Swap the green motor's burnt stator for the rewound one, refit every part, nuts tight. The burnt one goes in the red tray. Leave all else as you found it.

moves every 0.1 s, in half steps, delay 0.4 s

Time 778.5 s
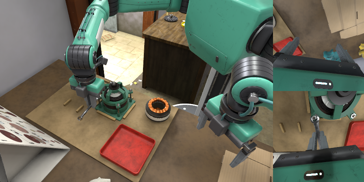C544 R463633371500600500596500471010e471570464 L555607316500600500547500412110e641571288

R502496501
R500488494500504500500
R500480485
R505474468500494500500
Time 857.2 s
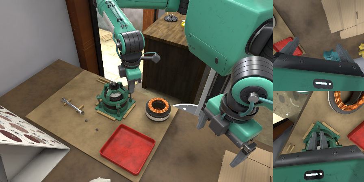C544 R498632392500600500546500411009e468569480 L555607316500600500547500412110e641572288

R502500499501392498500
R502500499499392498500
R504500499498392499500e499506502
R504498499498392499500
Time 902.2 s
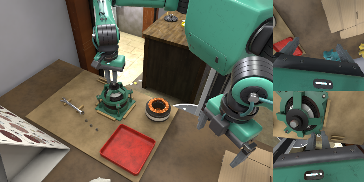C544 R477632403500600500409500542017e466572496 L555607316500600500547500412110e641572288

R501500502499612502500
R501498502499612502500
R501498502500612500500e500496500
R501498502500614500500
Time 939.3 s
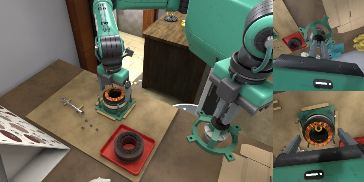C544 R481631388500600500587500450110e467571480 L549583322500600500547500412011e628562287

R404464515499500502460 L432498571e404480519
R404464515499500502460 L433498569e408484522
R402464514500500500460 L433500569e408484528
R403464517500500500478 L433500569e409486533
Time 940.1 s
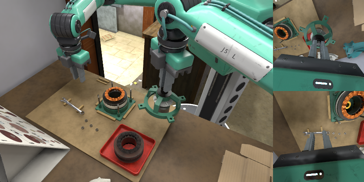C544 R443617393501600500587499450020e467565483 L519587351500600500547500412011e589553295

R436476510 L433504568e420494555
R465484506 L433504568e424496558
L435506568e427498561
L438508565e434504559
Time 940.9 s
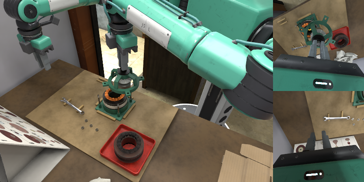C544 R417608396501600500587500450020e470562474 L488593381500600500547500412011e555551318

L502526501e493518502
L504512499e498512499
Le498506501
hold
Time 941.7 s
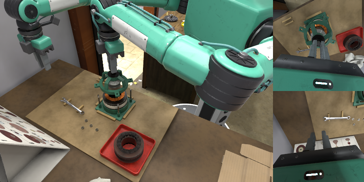C544 R417608396500600500587500450020e469562474 L481603388500600500547500412011e548556324

R505496497
L505492497
hold
L504492501
hold
L501494502
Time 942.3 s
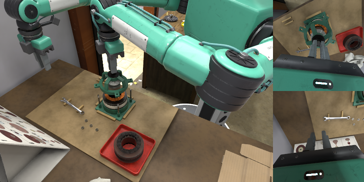C544 R417608396500600500587500450020e470562473 L482603387500600500547500412011e548556323

L501498502
L503502503
L504504501
L504504501
L504502501
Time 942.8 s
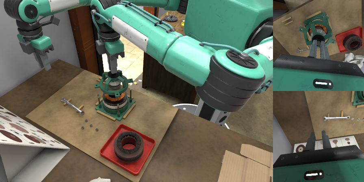C544 R417608396500600500587500450020e470562473 L481603387500600500547500412011e548557323

L502502501
L502502501
L504502501
L504502501e500500500
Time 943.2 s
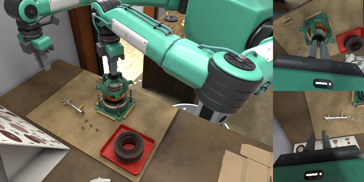C544 R417608396500600500587500450020e470562473 L482606387500600500547500412011e548558323

L502502501e497500503
L502500501e498506501
L504502501e498508501
L504504499e498506501
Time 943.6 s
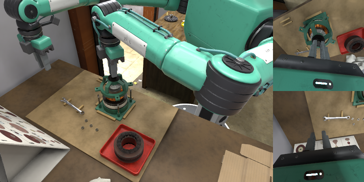C544 R417608396500600500587500450020e470562473 L482608388500600500547500412011e548559323

L504504499e498506501
L504502501e498506501
L502502501e498506501
L502502501e498506501
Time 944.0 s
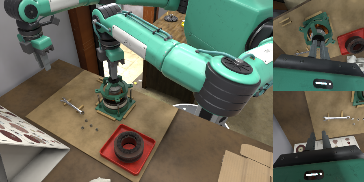C544 R417608396500600500587500450020e470562473 L481610387500600500547500412011e548560323

L504502501e498506501
L504502501e498506501
L504502501e498508501
L504502501e498508501
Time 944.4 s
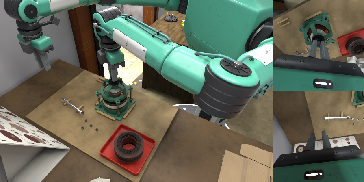C544 R417608396500600500587500450020e470562473 L481613387500600500547500412011e548561322

L502502501e498508501
L502502501e498508501
L504504501e498508501
L504504501e497502503
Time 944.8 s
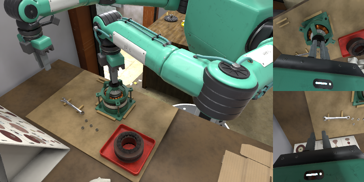C544 R417608396500600500587500450020e470562474 L482615387500600500547500412011e548563322

L504500501e497502503
Le497502503
hold
R504498501
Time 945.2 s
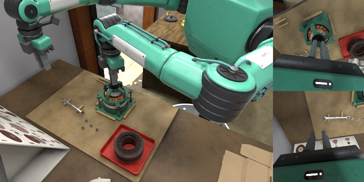C544 R417608396500600500587500450020e470562474 L481618387500600500547500412011e548564322

hold
hold
hold
L504500501500500500519
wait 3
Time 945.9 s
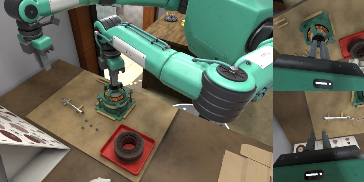C544 R417608396500600500587500450020e470562474 L481618387500600500547500412011e548564322

hold
hold
hold
L505484497
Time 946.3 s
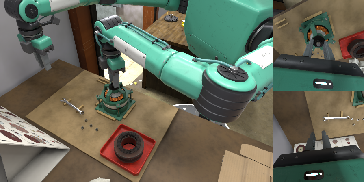C544 R418608396500600500587500450020e470562473 L482618388500600500547500412030e548564322

R504500499500498500500 L513468491
R518512489500478500500 L538468472
R535526475499452502500 L563476452
R551542461499426502500e500522487 L577480438e567490439
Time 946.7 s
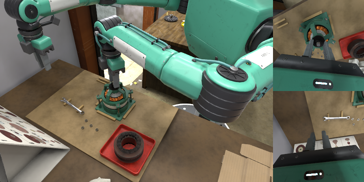C544 R417608396500600500587500450020e470562473 L482618387500600500547500412030e548564322

R565554453500406500500e502526480 L583478433e576490437
R570560448501396498500e504532472 L585478434e581494441
R568560448501396498500e506536466 L584478436e586498443
R566560449498398499500e509536465 L584478436e589498448
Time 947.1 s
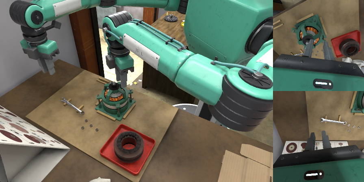C544 R424614391499600500598501482020e469565473 L493612378500600500547500412030e558561312

R568560449498396499500e510534466 L584478436
R567560451500396500500e512538460 L584478436
R565556453500402500500e515536457 L585476434
R553546462500418500500e515528465 L585478434501500498500
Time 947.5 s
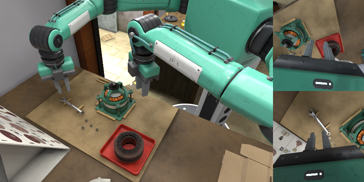C544 R439628379500600500582500558020e470571467 L512607363499600500547500412030e578559299

R540534472498438499500e511522470 L584478436
R521516487498468499500 L582476437
L581476439
R501498502500498500500 L582476437
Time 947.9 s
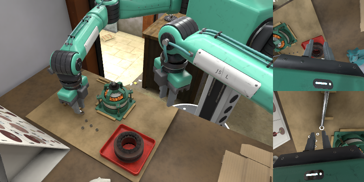C544 R452641368500600500523500597020e473578459 L531603348499600500547501412030e602561290

R501498502500500500500 L579478438
L571482446e593512505
L556484459
L532490478
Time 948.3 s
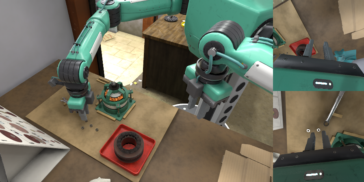C544 R455643366500600500508500600020e474579458 L549598334499600501547501412030e626564287

hold
R499498502
hold
hold
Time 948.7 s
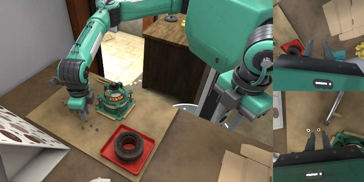C544 R455643366500600500508500600020e474579458 L561595324499600501547501412030e641566288

hold
hold
R499498504 L499496504
hold
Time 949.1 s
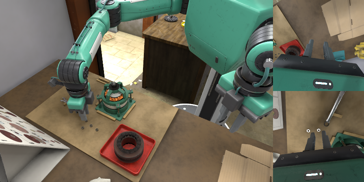C544 R455643366500600500508500600020e474579458 L561596324500600500547500412030e642567288

L501498504
hold
hold
R501502504500522500500
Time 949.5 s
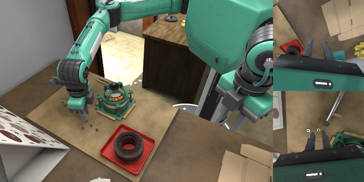C544 R454643366500600500508500600020e474579458 L561595324500600500547500412030e642566288

R501508504500544500500
R499512504500554500500
R499512502500554500500
R499514502499548502500
R499518502499540502500
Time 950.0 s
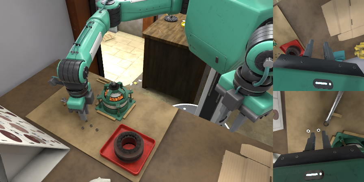C544 R454644367500600500520500598020e474580458 L561595324500600500547500412030e642567288

R501520504500522500500
R501518502e504506493
hold
R501498502500500500480
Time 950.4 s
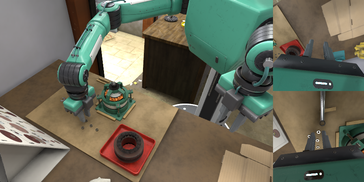C544 R454646367500600500552500585020e474582458 L561595324500600500547500412030e642567288

hold
hold
hold
hold
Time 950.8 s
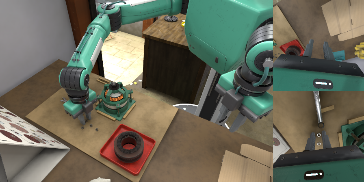C544 R454650367500600500560500580020e474583457 L561595324500600500547500412030e642567288

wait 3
R499500502
hold
hold
R501484504498486499500
R501466504498468499500
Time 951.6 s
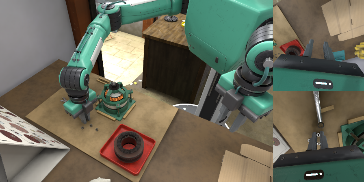C544 R454650367500600500561500580010e474583457 L561595324500600500547500412030e642567288

R503450505500440500500
R508442509500416500500e498470508
R512440516500406500500e493468515
R515444526500402500500e491474522
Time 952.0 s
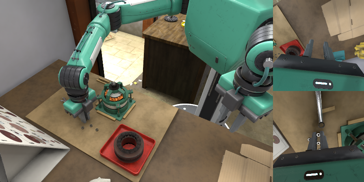C544 R454647367500600500551500586010e474582458 L561595324500600500547500412030e642567288

R522450532500400500500e489480530
R526458539500402500500e488480540
R532472545501400498500e487490542
R535484548501402498500e487498542
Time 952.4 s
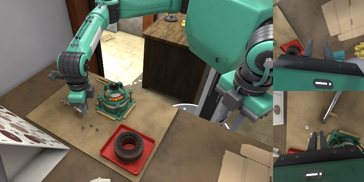C544 R456635370500600500484500599010e472575462 L561596324500600500547500412030e642567288

R530492545501414498500e490496539
R524500537501434498500
R514502521500462500500
hold
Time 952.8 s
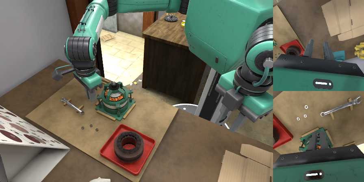C544 R463628379500600500420500560010e469572472 L561595324500600500547500412030e642566288

hold
hold
R499500502
R500504500
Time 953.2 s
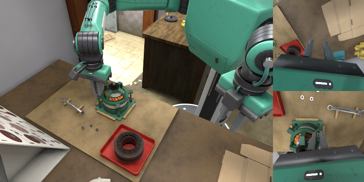C544 R466629383500600500405500532010e468572477 L561595324500600500547500412030e642567288

R500506500
R499506502
R501508502
R501512502
hold
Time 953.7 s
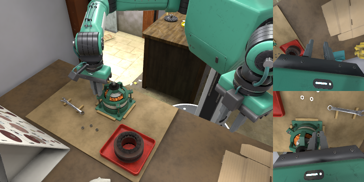C544 R466629383500600500405500532010e468573477 L561595324500600500547500412030e642567288

hold
hold
R499502502500548500500
R499502502500596500500e501502498
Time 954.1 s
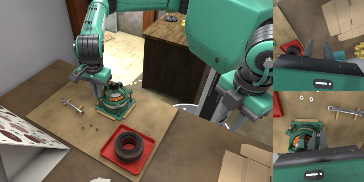C544 R466631383500600500405500532010e468574477 L561595324500600500547500412030e642567288

R501502502500612500500
R501502502499616502500e501500498
R501502502499614502500
R502502501500616500500e501498496
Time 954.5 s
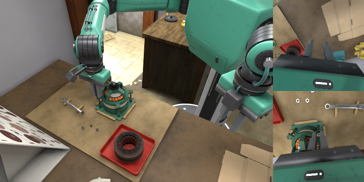C544 R466631383500600500422500563010e468574477 L561595324500600500547500412030e642566288

R500502500500616500500
R500502500500614500500
R500502500500614500500e501496496
R500502500499616502500 L499498502
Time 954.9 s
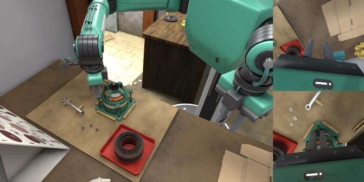C544 R466631383500600500499500600010e468573477 L561595324500600500547500412030e642567288

R500502500499616502500
R500502500500616500500e501504498
R500502500500616500500
R500502500500614500500e501496496
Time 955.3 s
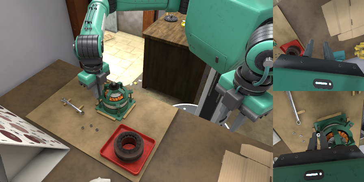C544 R466631383500600500568500573010e468573477 L561595324500600500547500412030e642567288

R500502500500614500500
R500502500499616502500
R500502500499616502500e501500498
R500502500498614501500
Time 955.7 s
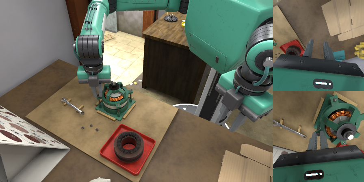C544 R466631383500600500600500495010e468573477 L561595324500600500547500412030e642566288

R500502500499616502500e501496496
R500502500499616502500
R500500500499614502500
R499500502499616502500e501496498
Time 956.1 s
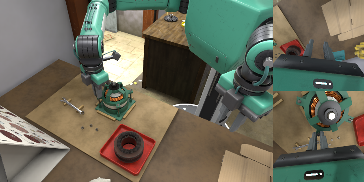C544 R466631383500600500560500420010e468572476 L561595324500600500547500412030e642566288

R499498502499618502500
R499496502499616502500e501492496
R499494502499618502500
R499492502499610502500
